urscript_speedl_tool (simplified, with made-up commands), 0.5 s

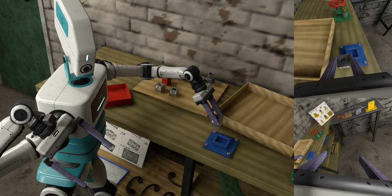R -143 691 655, 75 65 -13, -50 43 -75, 128. L 366 918 1177, 54 77 -34, -53 0 -85, 46. Base. Camera 1025, 1 56 83, 100 -2 0

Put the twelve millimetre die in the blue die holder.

right: speedl(in_tool([0.000, 0.000, 0.000, 0.00, 0.00, 0.00]), a=5)
right: rq_move(0)
left: speedl(in_tool([0.053, 0.087, 0.075, 0.00, -0.06, 0.01]), a=5)
left: rq_move(184)
set_base([0.000, 0.000, 0.000])
